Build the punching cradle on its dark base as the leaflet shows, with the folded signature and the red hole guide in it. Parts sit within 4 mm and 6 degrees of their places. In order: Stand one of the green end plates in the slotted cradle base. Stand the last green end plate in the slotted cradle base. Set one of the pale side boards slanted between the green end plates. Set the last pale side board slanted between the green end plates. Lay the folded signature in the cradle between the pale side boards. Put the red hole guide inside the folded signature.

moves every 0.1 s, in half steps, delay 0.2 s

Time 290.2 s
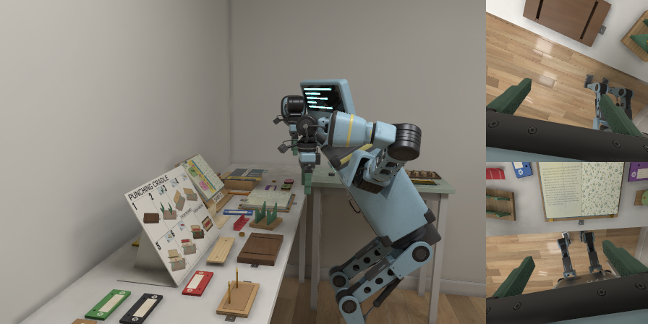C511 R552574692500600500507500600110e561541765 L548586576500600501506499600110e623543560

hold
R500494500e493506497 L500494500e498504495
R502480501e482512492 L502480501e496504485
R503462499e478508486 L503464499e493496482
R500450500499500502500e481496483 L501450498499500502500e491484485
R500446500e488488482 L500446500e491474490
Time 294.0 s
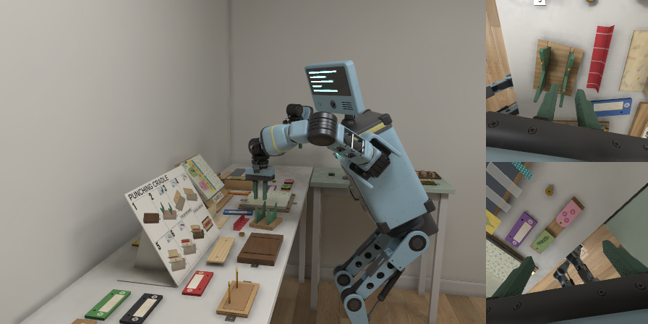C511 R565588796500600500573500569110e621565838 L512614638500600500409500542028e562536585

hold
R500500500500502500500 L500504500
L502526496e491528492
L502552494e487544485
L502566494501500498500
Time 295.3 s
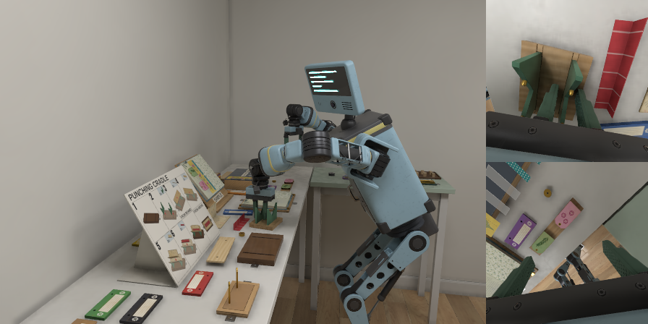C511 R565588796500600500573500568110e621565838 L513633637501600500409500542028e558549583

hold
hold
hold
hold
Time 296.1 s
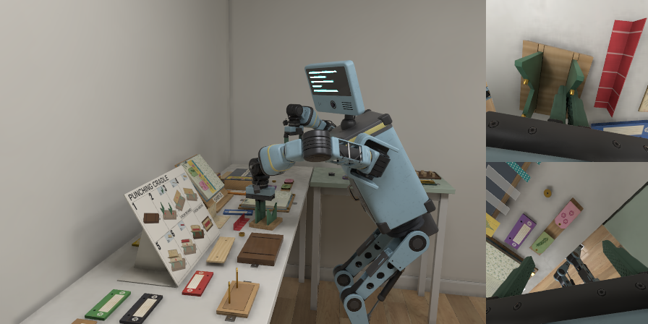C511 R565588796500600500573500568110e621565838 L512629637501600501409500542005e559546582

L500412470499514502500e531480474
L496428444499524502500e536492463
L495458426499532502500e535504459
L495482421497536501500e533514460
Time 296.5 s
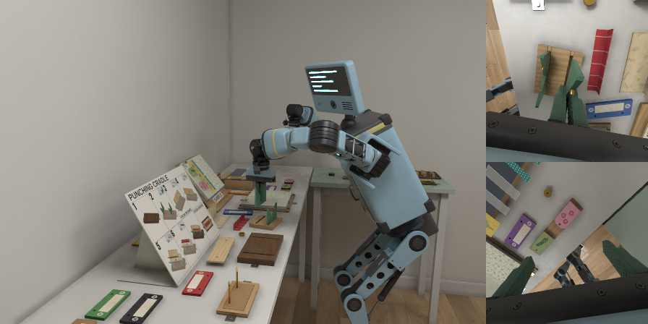C511 R565588796500600500573500568110e621565838 L513610633499600500412499548005e566541577

L495498421497536501500
L493500421498536504500
L494500419498536504500
L496500420499536502500
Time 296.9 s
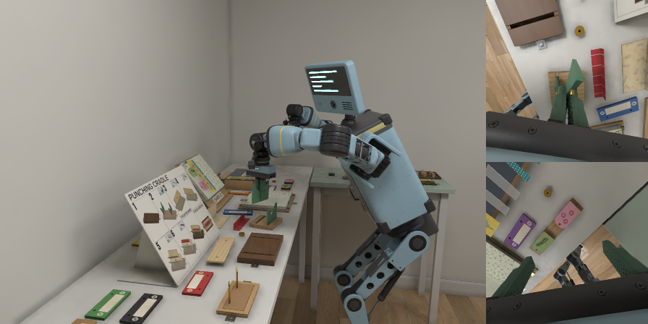C511 R565588796500600500573500568110e621565838 L511606616497600500428498569005e574545568

L496500420497536501500
L495500421497536503500
L493500421498538504500
L495500421498538504500
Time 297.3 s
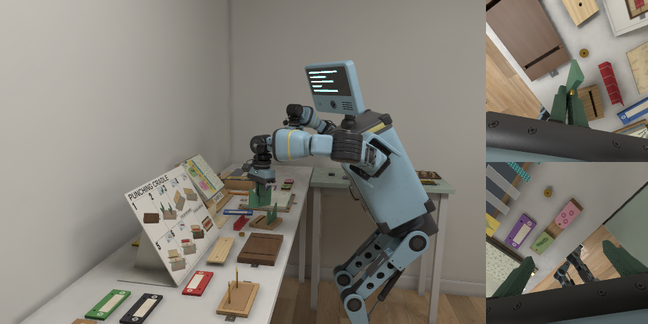C511 R565588796500600500573500568110e621565838 L510606597495600500452498588005e581549561

L496500420498536504500
L494500419497536501500
L495500421497536501500e517522486
L494500423498538504500
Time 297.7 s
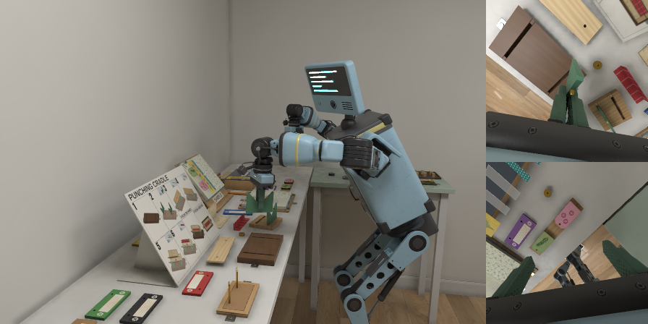C511 R565588796500600500573500568110e621565838 L509606582493600501474497597005e586553557

L495500421498538504500
L494504423498536504500
L495520426498534504500
L495540432499532502500
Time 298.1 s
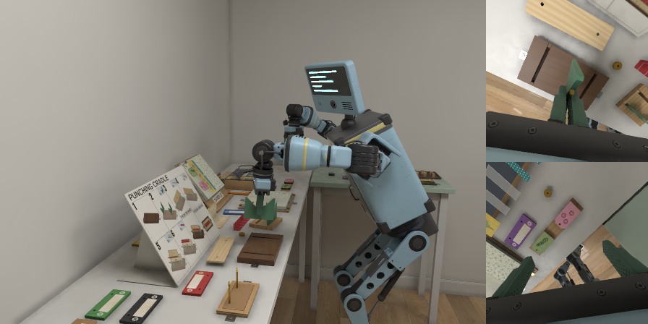C511 R565588796500600500573500568110e621565838 L508606565491600502502498600005e589556555

L497560453497522501500
L496574474497512501500
L498570490
L499554497500502500500
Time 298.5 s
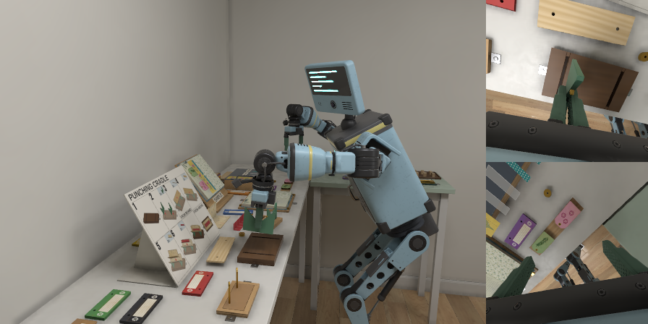C511 R565588796500600500573500568110e621565838 L507616553490600503521499598005e589560554

L500528500
hold
L501500503
hold
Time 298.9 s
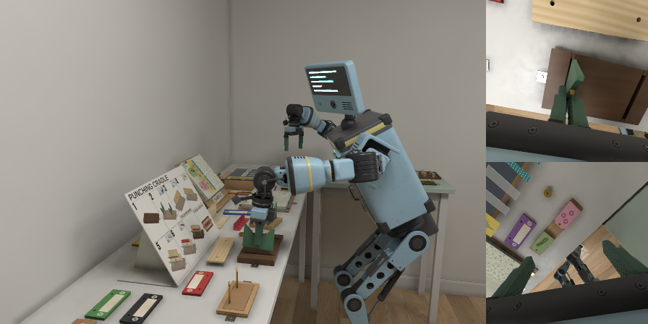C511 R565588796500600500573500568110e621565838 L507626552490599503522499597005e589562554

L500502500
L501510498
L502518501499500502500
L502518501
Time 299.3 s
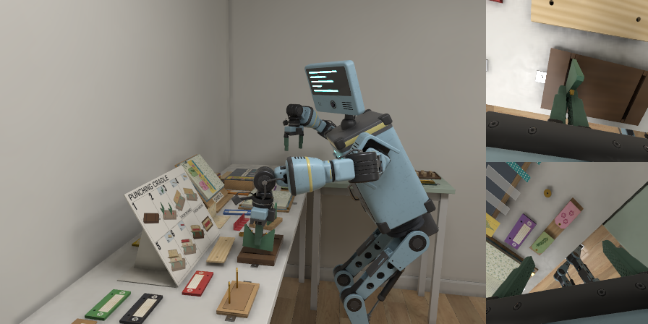C511 R565588796500600500573500568110e621565838 L507626552490599503522499597005e589562554

L502514501500500500500
L502512501499500497500
L502512501499500493500
L499514502498500490500
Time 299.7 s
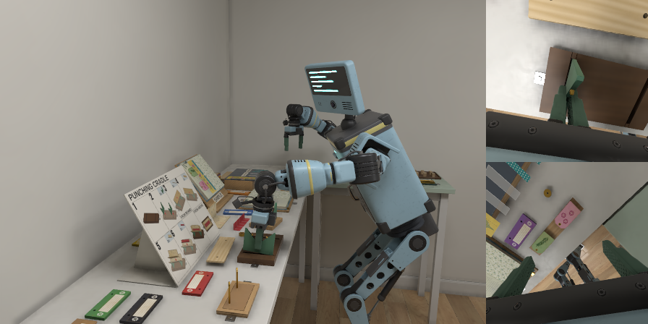C511 R565588796500600500573500568110e621565838 L508629552490599502522500597005e589563554

L499516502498500488500
L498516504498500488500
L499514502500500491515
L499508502
